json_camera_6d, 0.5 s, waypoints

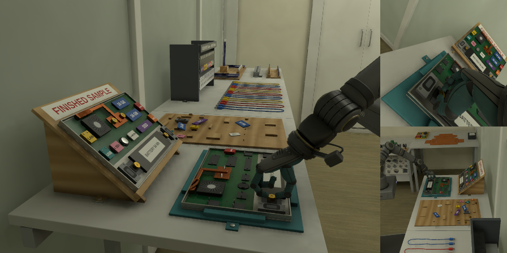R 167 149 657, 1 95 30, -97 -6 23, 5, tips 15 26 90, 15 50 92, 6 38 59. Base. Camera 1124, -1 -95 -30
{"arm": {"position": [0.167, 0.149, 0.657], "rotation": [-0.235, 0.291, -0.928, -0.972, -0.063, 0.226], "gripper": 0.005, "thumb": [0.015, 0.026, 0.090], "index": [0.015, 0.050, 0.092], "middle": [0.006, 0.038, 0.059]}, "base": [0.000, 0.000, 0.000]}

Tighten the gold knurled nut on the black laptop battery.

{"arm": {"position": [0.167, 0.149, 0.657], "rotation": [-0.235, 0.291, -0.927, -0.972, -0.063, 0.226], "gripper": 0.007, "thumb": [0.005, 0.025, 0.090], "index": [0.024, 0.051, 0.091], "middle": [0.006, 0.038, 0.058]}, "base": [0.000, 0.000, 0.000]}
